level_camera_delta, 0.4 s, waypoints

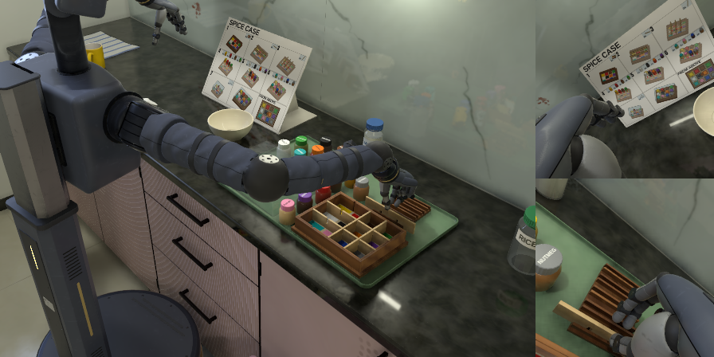R 322 893 1177, 1 100 0, 76 -1 65, 12, tips 15 33 125, 24 60 126, 6 60 125, -10 41 66, -21 39 60. L -302 626 1673, 0 100 0, -64 0 -77, 96, tips 15 12 123, 21 -106 124, 4 -106 125, -13 -107 122, -28 -104 102. Base. Camera 960, 0 57 82, 100 0 0

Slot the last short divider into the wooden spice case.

R500524497500497500501t500500500i500499500m500500500r500500500l500500500 L500500500 B500500500
